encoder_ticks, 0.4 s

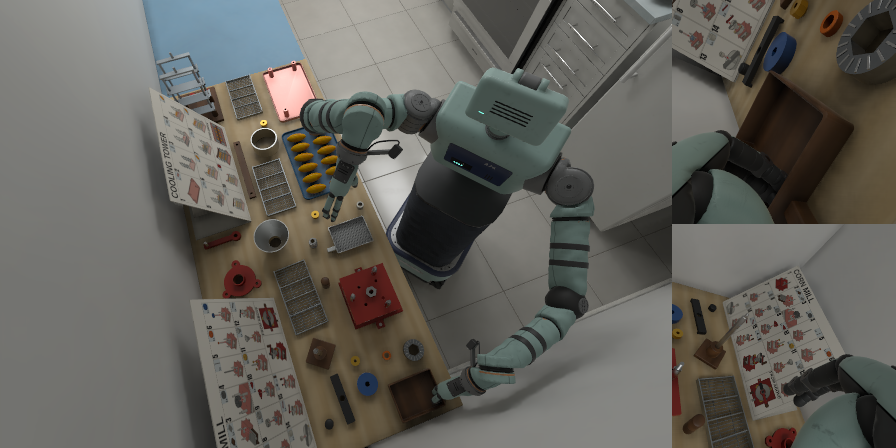R joints 106 67 -32 101 141 -150 113, 517 -218 358, 0 0 -100, 100 0 0, 81, tips 13 -10 103, 18 89 104, 3 90 105. L joints 70 44 -32 71 75 -77 8, 718 235 18, 16 20 -97, -80 60 0, 25, tips 13 -18 104, 17 -55 106, 3 -56 105. Torso joints 147. Base. Camera 805 -24 1047, -31 -23 -92, -55 83 -3
3253,2808,1683,3192,3651,340,3337,81,13,-10,103,18,89,104,3,90,105,2840,2548,1687,2851,2903,1174,2138,25,13,-18,104,17,-55,106,3,-56,105,147,0,0,2048

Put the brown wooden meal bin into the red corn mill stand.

3254,2809,1683,3193,3652,340,3338,81,13,-10,103,18,89,104,3,90,105,2850,2567,1690,2900,2928,1127,2181,10,14,-34,100,17,-43,102,3,-52,103,148,0,0,2048
